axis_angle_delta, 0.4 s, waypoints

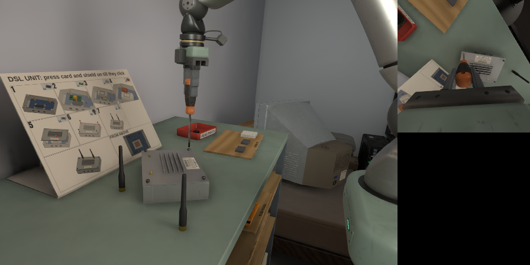R 566 -31 224, 0 0 -100, -78 62 0, 31. Base. Camera 228 651 322, 39 -88 -28, -91 -42 4

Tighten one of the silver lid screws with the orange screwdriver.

position: -0.1 0.1 0.2; rotation: 0.00 0.00 1.00 52.9; gripper: 2.2
